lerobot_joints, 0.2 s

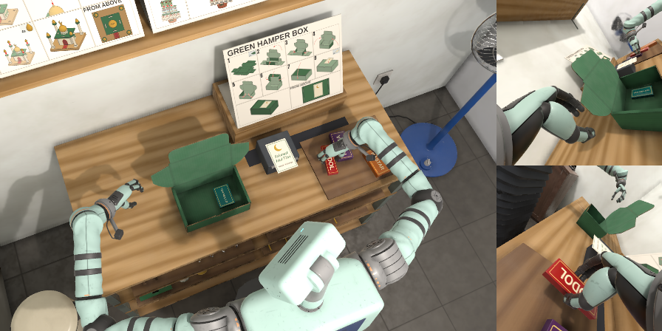R joints 32 65 -19 88 128 -91 -40, 483 -344 65, 0 0 -100, 19 98 0, 31, tips 13 16 104, 18 59 105, 3 60 105. L joints 32 69 -9 93 132 -68 -17, 539 314 193, 11 -41 -91, -65 66 -38, 32, tips 13 -17 105, 17 -62 106, 3 -62 105. Torso joints 202. Base. Camera -12 260 1604, 34 -20 -92, -37 -93 6
{"right_j1.pos": 32.3, "right_j2.pos": 64.8, "right_j3.pos": -18.7, "right_j4.pos": 88.4, "right_j5.pos": 127.6, "right_j6.pos": -91.1, "right_j7.pos": -39.5, "right_grip.pos": 38, "right_thumb_x.pos": 12.9, "right_thumb_y.pos": 16.2, "right_thumb_z.pos": 104.2, "right_index_x.pos": 18.0, "right_index_y.pos": 59.2, "right_index_z.pos": 105.1, "right_middle_x.pos": 3.5, "right_middle_y.pos": 59.8, "right_middle_z.pos": 104.9, "left_j1.pos": 32.1, "left_j2.pos": 68.6, "left_j3.pos": -9.1, "left_j4.pos": 92.5, "left_j5.pos": 131.8, "left_j6.pos": -68.2, "left_j7.pos": -17.4, "left_grip.pos": 40, "left_thumb_x.pos": 12.6, "left_thumb_y.pos": -16.8, "left_thumb_z.pos": 104.9, "left_index_x.pos": 17.2, "left_index_y.pos": -61.5, "left_index_z.pos": 105.5, "left_middle_x.pos": 2.9, "left_middle_y.pos": -62.0, "left_middle_z.pos": 104.9, "t1.pos": 202.1, "forward.pos": 0.0, "left.pos": 0.0, "turn_left.pos": 0.0}

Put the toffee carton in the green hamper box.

{"right_j1.pos": 32.7, "right_j2.pos": 65.4, "right_j3.pos": -18.7, "right_j4.pos": 88.7, "right_j5.pos": 128.6, "right_j6.pos": -91.7, "right_j7.pos": -38.9, "right_grip.pos": 20, "right_thumb_x.pos": 14.8, "right_thumb_y.pos": 36.7, "right_thumb_z.pos": 99.2, "right_index_x.pos": 17.5, "right_index_y.pos": 46.5, "right_index_z.pos": 101.9, "right_middle_x.pos": 3.6, "right_middle_y.pos": 52.9, "right_middle_z.pos": 102.9, "left_j1.pos": 32.1, "left_j2.pos": 68.6, "left_j3.pos": -9.1, "left_j4.pos": 92.5, "left_j5.pos": 131.7, "left_j6.pos": -68.2, "left_j7.pos": -17.4, "left_grip.pos": 40, "left_thumb_x.pos": 12.7, "left_thumb_y.pos": -16.8, "left_thumb_z.pos": 104.9, "left_index_x.pos": 17.3, "left_index_y.pos": -61.2, "left_index_z.pos": 105.0, "left_middle_x.pos": 2.9, "left_middle_y.pos": -62.0, "left_middle_z.pos": 104.8, "t1.pos": 202.1, "forward.pos": 0.0, "left.pos": 0.0, "turn_left.pos": 0.0}
